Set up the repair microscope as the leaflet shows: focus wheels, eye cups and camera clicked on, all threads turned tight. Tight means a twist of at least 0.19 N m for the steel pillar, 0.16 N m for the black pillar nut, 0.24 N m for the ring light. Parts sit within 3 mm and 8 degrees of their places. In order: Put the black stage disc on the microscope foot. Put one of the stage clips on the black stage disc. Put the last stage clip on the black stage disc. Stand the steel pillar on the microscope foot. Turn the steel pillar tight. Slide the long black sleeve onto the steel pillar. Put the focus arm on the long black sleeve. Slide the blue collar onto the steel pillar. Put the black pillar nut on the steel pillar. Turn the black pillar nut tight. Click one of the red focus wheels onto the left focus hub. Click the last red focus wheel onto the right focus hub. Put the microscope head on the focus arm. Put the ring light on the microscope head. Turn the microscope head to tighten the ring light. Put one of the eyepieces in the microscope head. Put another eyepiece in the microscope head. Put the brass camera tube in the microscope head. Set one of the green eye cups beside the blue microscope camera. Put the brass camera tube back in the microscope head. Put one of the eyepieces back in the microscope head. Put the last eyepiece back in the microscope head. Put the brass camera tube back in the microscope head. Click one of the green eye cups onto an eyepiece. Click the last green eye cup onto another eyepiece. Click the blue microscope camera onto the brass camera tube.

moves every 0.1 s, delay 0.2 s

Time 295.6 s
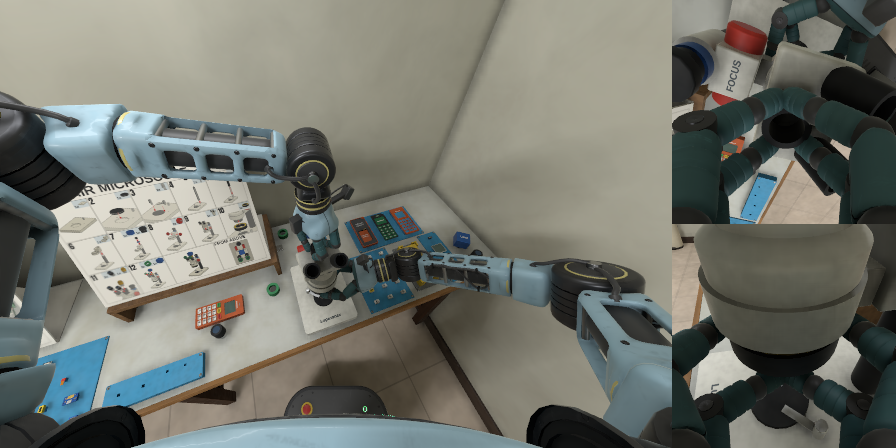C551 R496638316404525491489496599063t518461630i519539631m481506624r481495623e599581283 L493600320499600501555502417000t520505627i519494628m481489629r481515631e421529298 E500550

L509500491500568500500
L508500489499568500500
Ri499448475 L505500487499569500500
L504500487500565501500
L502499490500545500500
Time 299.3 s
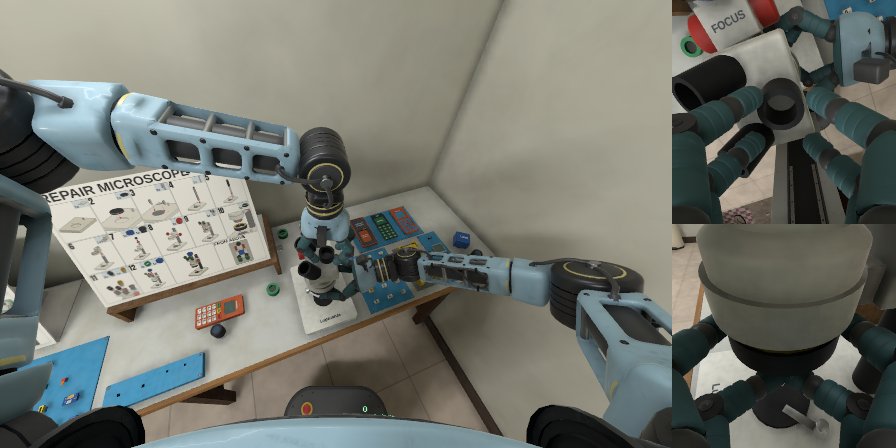C550 R495638316404526490489497599063t519461630i519539631m481506624r481495623e599581283 L498597315499600502600501498027t518522631i519479631m481478631r481522631e426523297 E500550

L500499499500434499500
L499499499501435499500
L499499499500435499500
L499500499500434499500e509485493
L500500499500434499500
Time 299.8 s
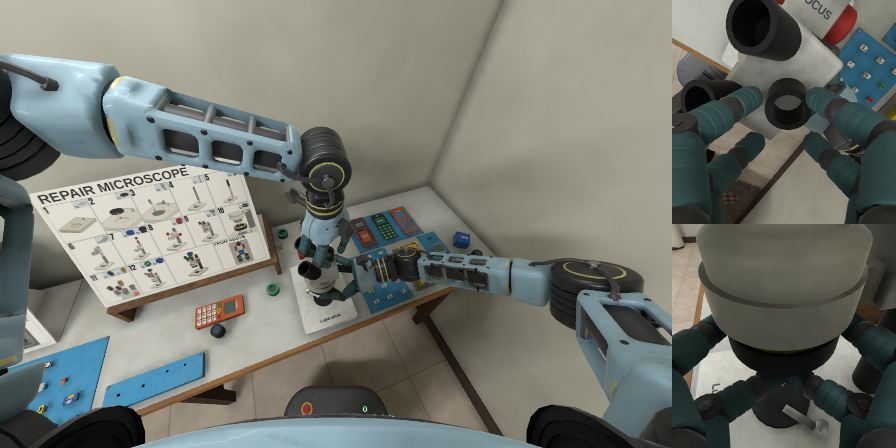C550 R495638316404525490489497599063t519461630i519539631m481506624r481495623e599581283 L498597315500600502555499583027t518522631i519479631m481478631r481522631e428517295 E500550

L500500499501434499500
L499500499501434499500
L499505499500434499500
L499509499500438499500
L500509499500457499500
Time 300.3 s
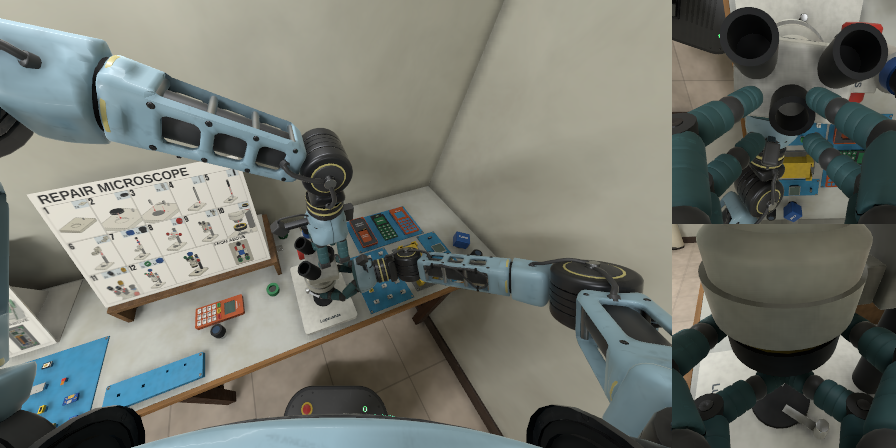C550 R495638316404525490489497599063t519461630i519539631m481506624r481495623e599581283 L498597315500600502458498591027t518522631i519479631m481478631r481522631e432510291 E500550

L499505499500478499500
L499501498
hold
Lr500499500
hold
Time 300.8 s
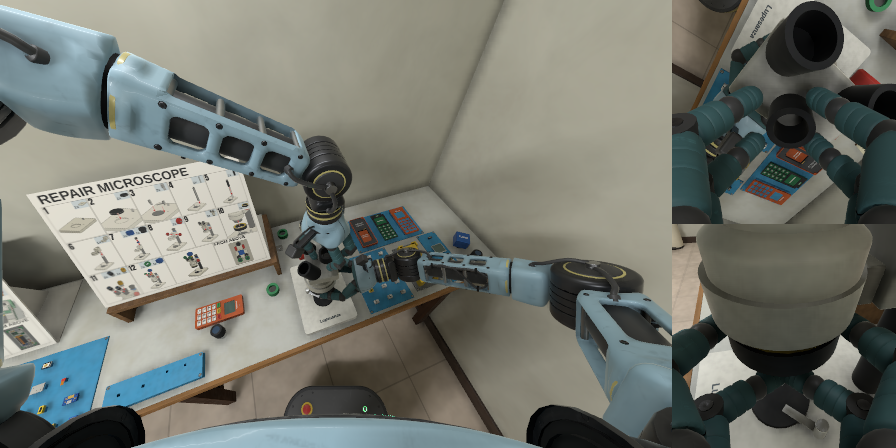C551 R495638316404526490489497599063t519461630i519539631m481506624r481495623e599581283 L498600315500600502420499561027t518522631i519479631m481478631r481522631e436507289 E500550

hold
Lt500489500i500510500m500511500r500500501
Lt500495499i500508498m500508498r500492498
Lt500490496i500517493m500517493r500481493
Lt500487493i500522488m500522488r500472488
Lt500487493i500521489m500522488r500472487
Lt500488494i500516491m500522488r500474487
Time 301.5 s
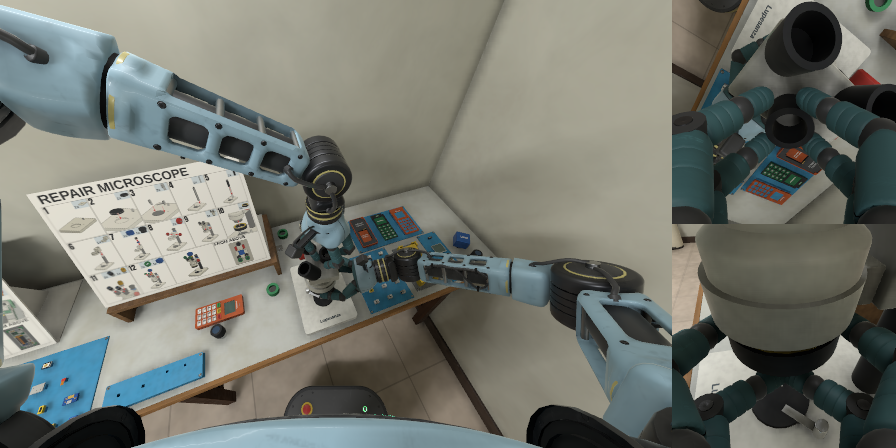C551 R495638316404525491489496599063t519461630i519539631m481506624r481495623e599581283 L498600315500600502421499561010t518514630i519488629m481487630r481519630e436507289 E500550

Lt500490495
R500499499
L500498497500508500500
L499499495500522501500
L498499492500539501500
L496499490500553501500
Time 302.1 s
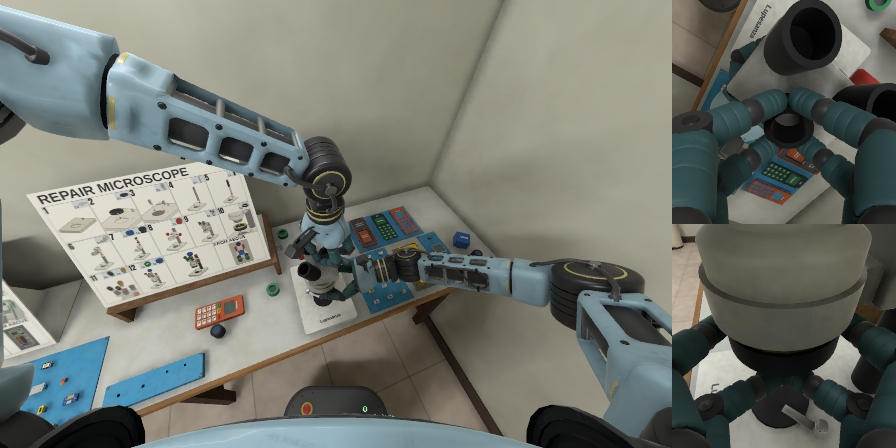C551 R495638316404525491489496599063t518461630i519539631m481506624r481495623e599581282 L498600315500600502422499562000t519510627i519494626m481489628r481516630e436507289 E500550

L494499490500562501500e485512505
L493499491500566501500
L492499492499567502500
L490498495499566502500t499498499i500507496m500511494r500482492
L489499497500567502500i500506497
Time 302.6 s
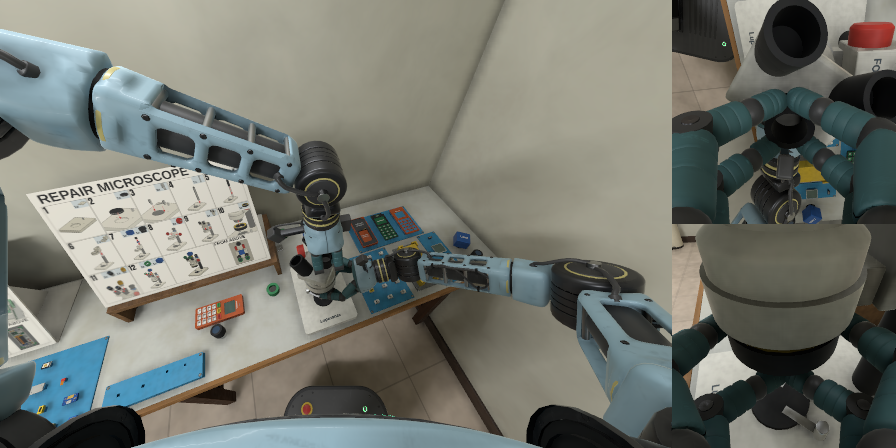C551 R495637316404525491489496599063t519461630i519539630m481506624r481495623e599581283 L496600312500600502488498599000t520509627i519494626m481491628r481517630e430511291 E500550

L489499499500567501500e483514504
L490499501500567501500t499496498i500510495m500514493r500479491e485513503
L490499503500567501500t499497499i500508496m500513494r500481492e488514503
L491499506500567502500t499496498i500511494m500516492r500478490e488514503
L492499508500567501500t499494497i500514493m500518490r500475488e490514503
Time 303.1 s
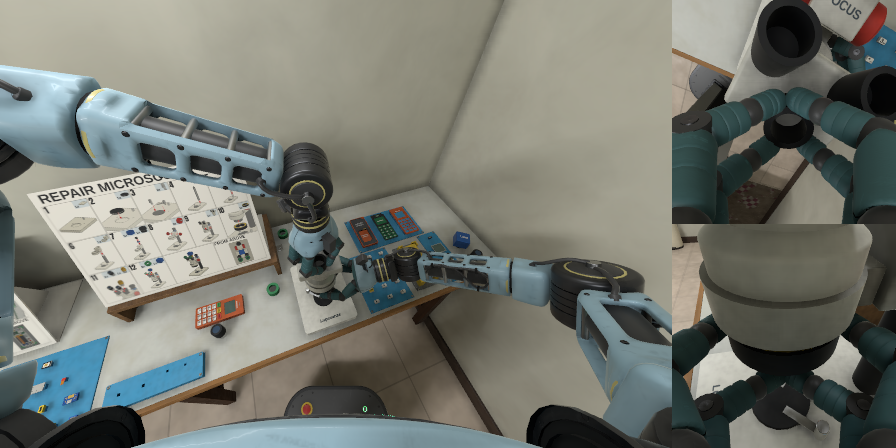C550 R495638317404526491489497599063t519461630i519539630m481506624r481495623e599581283 L492600311500600502578499562000t520509627i519494626m481490628r481517630e422518294 E500550

L494498510500567501500t499493497i500515492m500520489r500474487
R500499500 L496499511500567501500t499493496
L498498511501566501500
L500499511501566501500m500519489e499510504
L502499511501567501500e502509504
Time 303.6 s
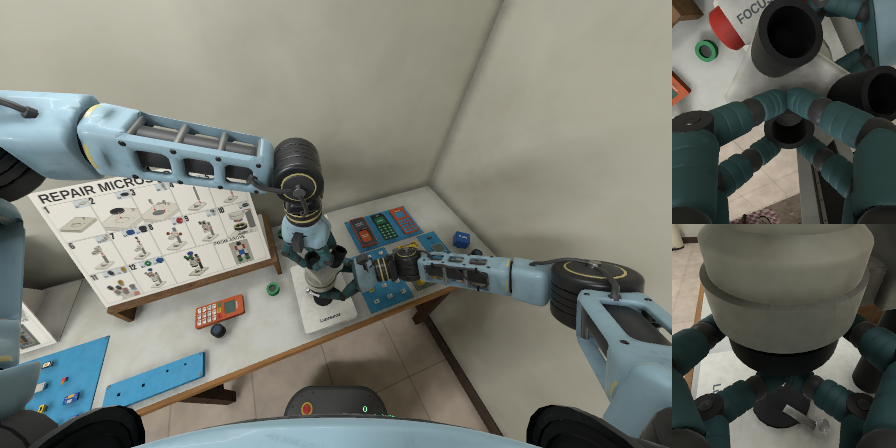C550 R495637317404526491489497599063t519461630i519539630m481506624r481495623e599581283 L489600314500600501594501465000t520508627i519495626m481490628r481517630e418524295 E500550

L505499510500567501500e504509505
L506498508500559500500e504509505
L506498506500545500500
R499499499 L505499503501533500500
L504499502501526500500
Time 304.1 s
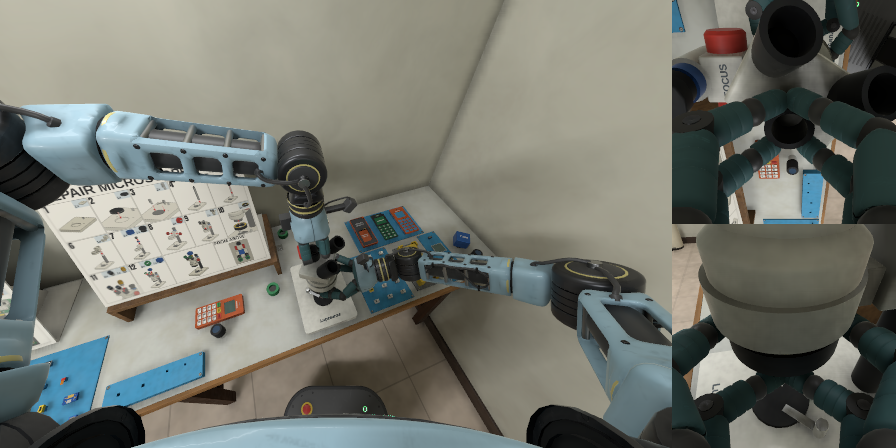C550 R496637317404525491489497599063t519461630i519539630m481506624r481495623e599581283 L490600318499600501522502402000t520508627i519495626m481491628r481517630e419529297 E500550

L504499501500524499500
L504499501500524499500
L504499500500519499500
hold
L503499499500505499500
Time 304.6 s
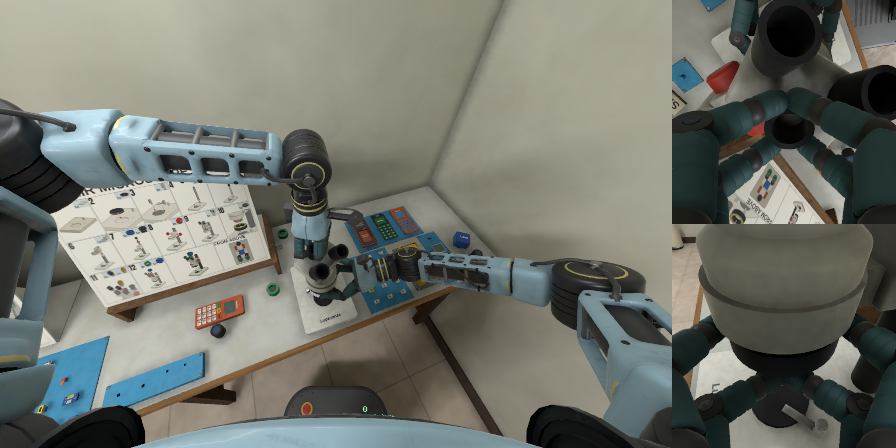C550 R496637317404525491489497599063t519461630i519539630m481506624r481495623e599581283 L491600320499600502478501402000t520508627i519495626m481491628r481517630e419531298 E500550

hold
hold
hold
L502499499500505500500
R499498499 L503499499500510500500
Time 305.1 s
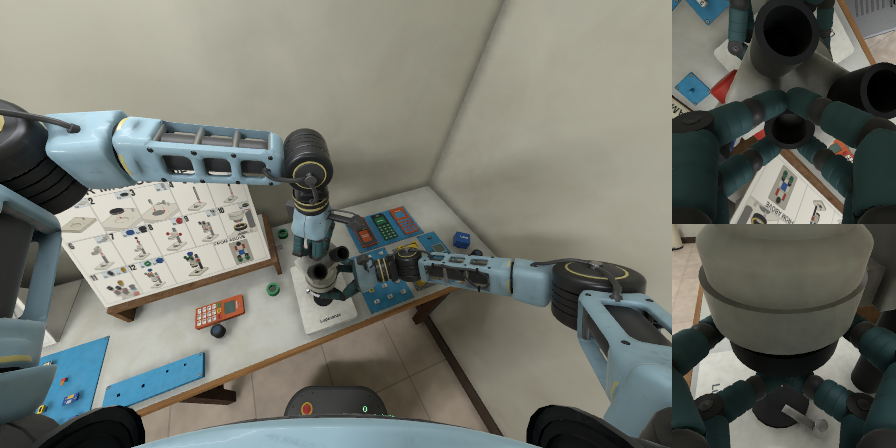C550 R496637317404525491490496599063t519461630i519539630m481506624r481495623e599581283 L492600320499600502468501405000t520508626i519495626m481491627r481517630e420531298 E500550

L504499499500513499500
L504499499500514499500
L503499499500510499500
hold
hold
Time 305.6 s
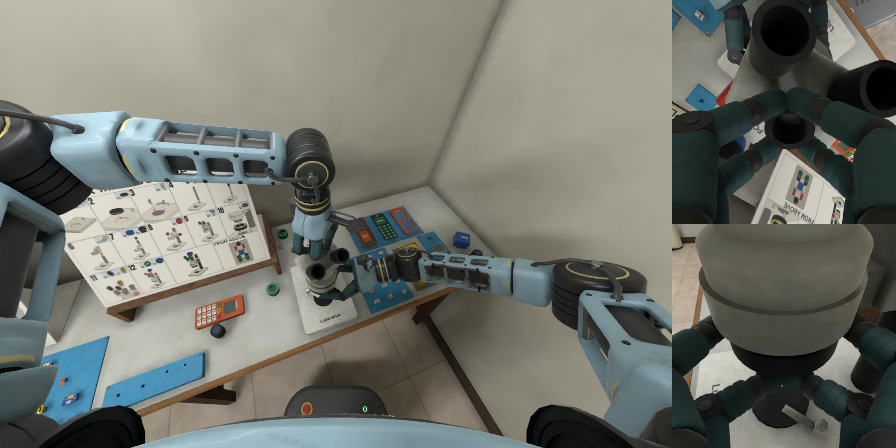C551 R496637316404525491490496599063t519461630i519539630m481506624r481495623e600581282 L492600320499600502455501411000t520508626i519495626m481491627r481517630e420532299 E500550

hold
Rt500529494i499458485m500486492r500513492
Rt500510500i500485498m500495498r500505498
Rt500499500i500501500m500501500r500499500
Rt500497500i500503500m500503500r500497500
Rt500496500i500505500m500504500r500496500
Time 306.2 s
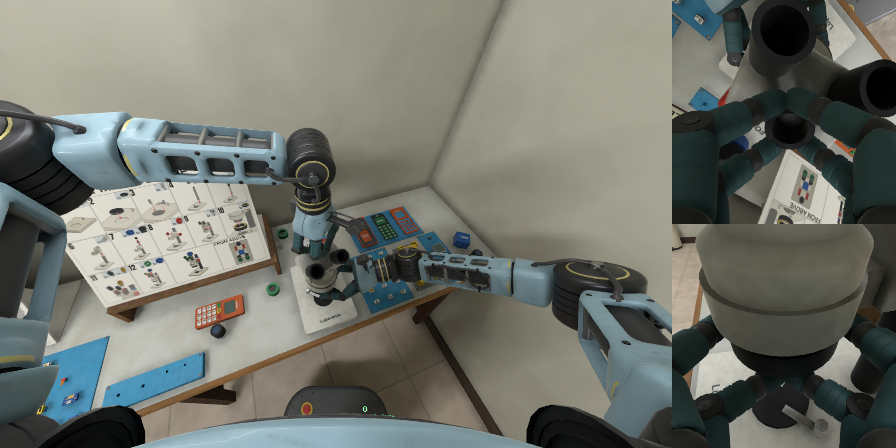C551 R496637316404525491490496599065t519460631i519540630m481506624r481495624e600581282 L493600320499600502453501412000t520508626i519495626m481492627r481517630e420532299 E500550

Rt500484500i500516500m500532506r500468506
Rt500482500i500517500m500539507r500460507
Rt500491500i500509501m500534505r500465505
Rt500502500i500499501m500520501r500479501
Rt500506500i500495501m500510500r500489500
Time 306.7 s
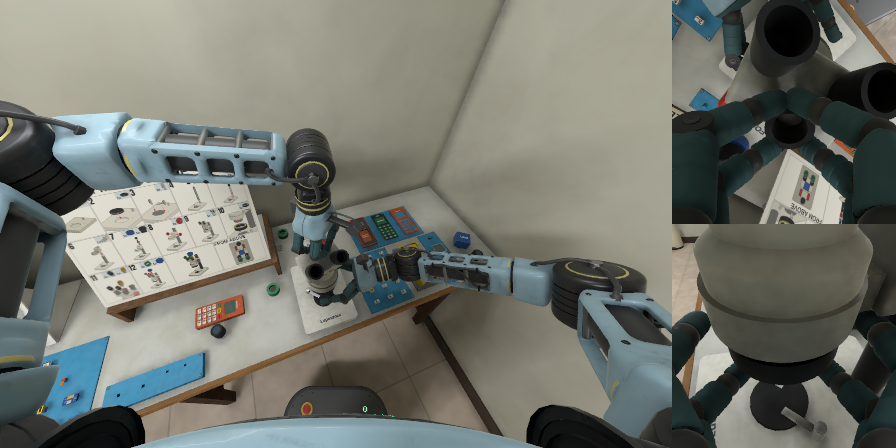C551 R495637316404525491489496599098t519442631i519556630m481537631r481464631e600581283 L493600320499600502452501412000t520508626i519495626m481491627r481517630e421532299 E500550

Ri500496500
Rm500503500
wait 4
R501499498
hold
hold
hold
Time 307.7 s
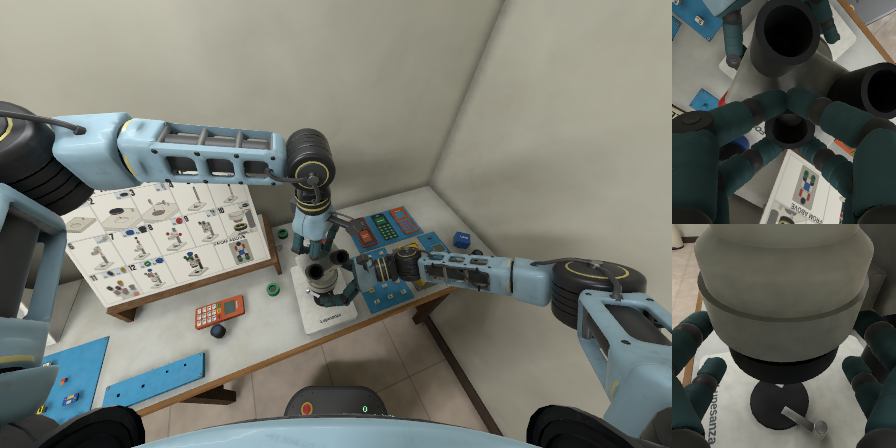C551 R495637316404525491489496599088t519448631i519552631m481551632r481449631e600581282 L493600320499600501452501412000t520508626i519495626m481491627r481517630e420532299 E500550

L502498498501502500500
L502498498501505500500
L503498498500509500500
L503498498500513500500e502498500
L503498498500516500500
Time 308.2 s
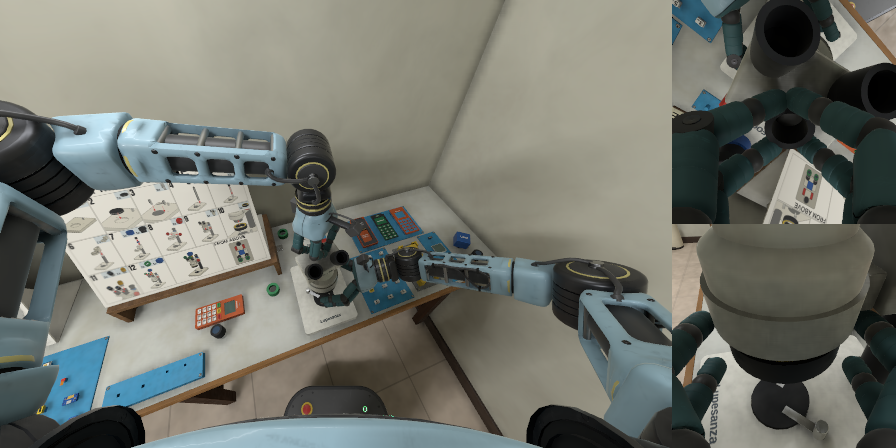C551 R496637316404525491489496599088t519448631i519552631m481551632r481449631e600581282 L493600320499600502449501414000t520508626i519495626m481491627r481517630e421532299 E500550

L503498498500516500500
L503498498500513500500
L502498498500509499500
L502498498500505499500
hold
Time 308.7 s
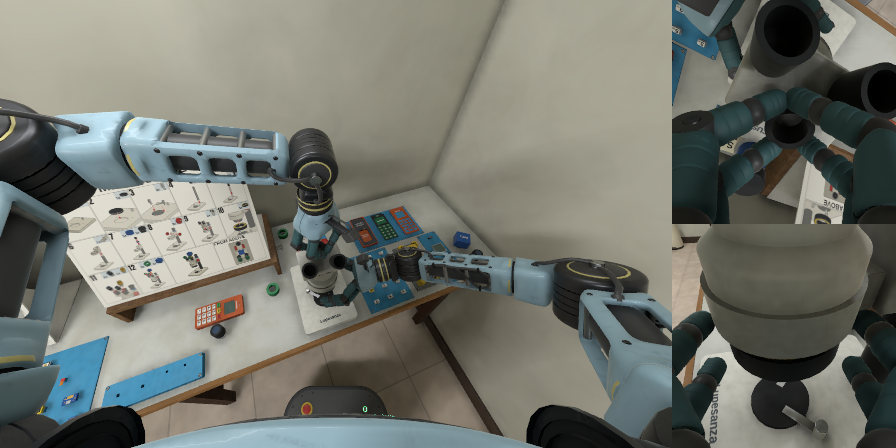C551 R496637316404525491489496599088t519448631i519552631m481551632r481449631e600581282 L493600320499600502432501427000t520508626i519495626m481491627r481517630e421532299 E500550

L501498498500501500500
hold
hold
L501498498500498500500
L500498498500497499500
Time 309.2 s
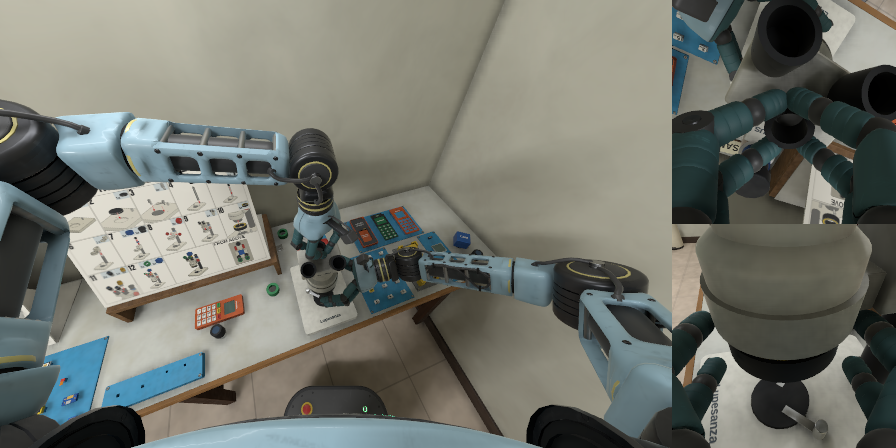C551 R496637316404525491489496599088t519448631i519552631m481551632r481449631e600581282 L494600320499600502429501430000t520508626i519495626m481491627r481517630e421532299 E500550

L500498498500495499500
L500498498500495499500
L500498498500495500500
L501498498500495500500
L501498498
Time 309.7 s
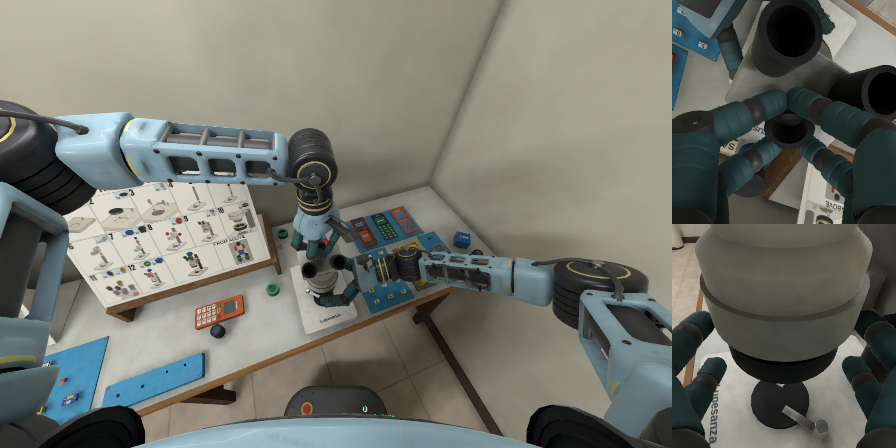C551 R496637316404525491489496599088t519448631i519552631m481551632r481449631e600581282 L494600320500600502433501426000t520508626i519495626m481491627r481516630e421532299 E500550

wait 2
L500498498
L499498498500500500500
L499498497500501500500
L499498497
hold
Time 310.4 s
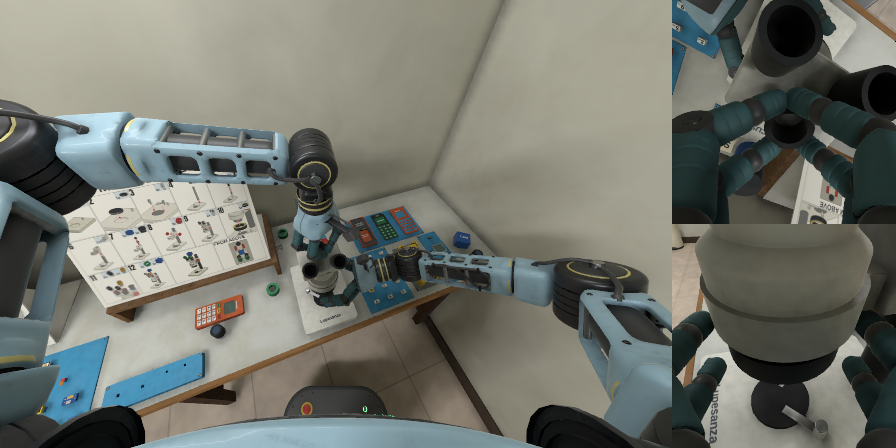C551 R496637316404525491489496599088t519448631i519552631m481551632r481449631e600581282 L493600320499600502435501424000t520508626i519495626m481491628r481516630e421532299 E500550

hold
Lt499497499i500509495m500513493r500480491
Lt499500500i500505497m500509495r500484493
R506499499 L500493498t499501501i500502499m500507497r500487495
R516499500 L500483498t499502501i500500499m500505498r500489496
R529499502 L500474498t499503501i500499500m500504498r500490496
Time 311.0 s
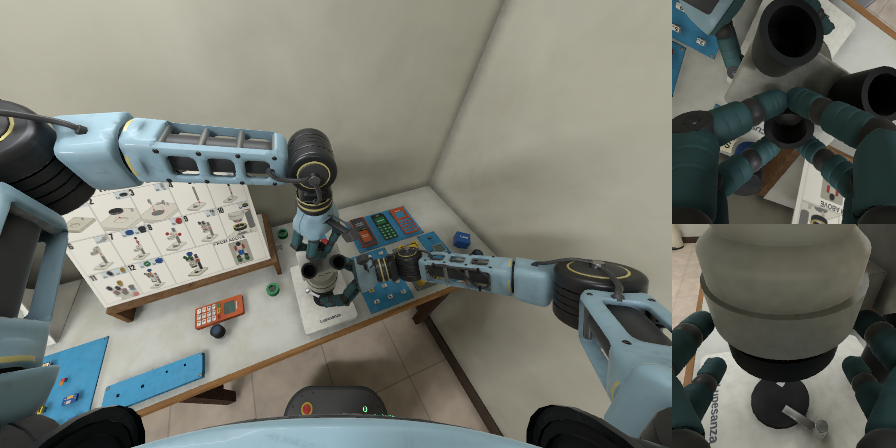C551 R496637316404525491489496599088t519448631i519552631m481551632r481449631e600581282 L493600320499600502434501424000t520509627i519494626m481490628r481516630e421532299 E500550

R539500503 L500467499t499503501i500499501m500503499r500491497
R551500506504498497500 L499472498t499500500i500502500m500505499r500490497
R563499510511496492500 L500485499500500500500t500505503i500491504m500492504r500506503
R572498515518494487500 Lr500508504
R575497518524491482500 Lt500504502
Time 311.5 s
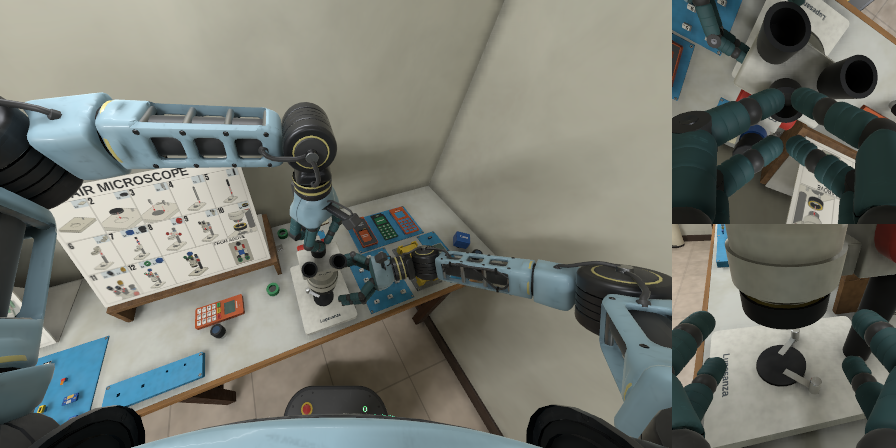C550 R509637318404526491489495599088t519448631i519552631m481551632r481449631e606578279 L493590320500600502435501424003t519512628i519493627m481492627r481509627e420529298 E500550

R576496520527487479500 L499500499
R575495521530484476500
R573495522530481474500
R570496522529478473500
R568496521527475472500
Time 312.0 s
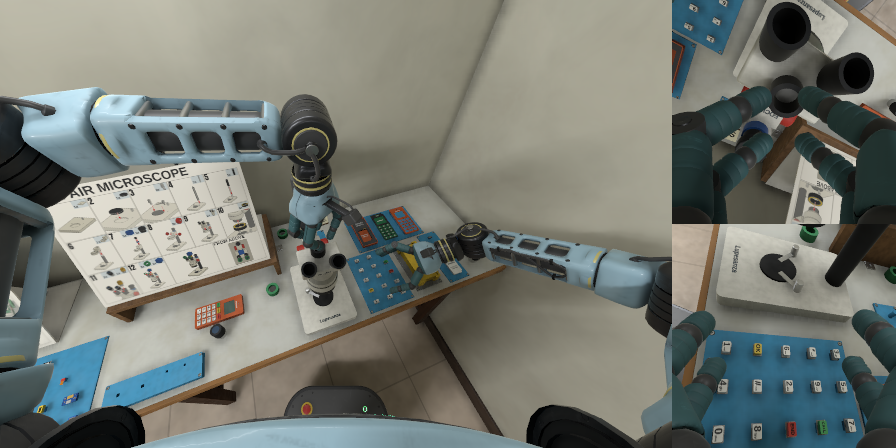C551 R542636325416554492470467589088t519448631i519552631m481551632r481449631e616565272 L493589320500600502435501424017t519517631i519484631m481484631r481516631e420528297 E500550

R568496521525473472500
R568496521523471472500
R569496522521470471500
R570496522518469471500e496487509
R572498523514469471500
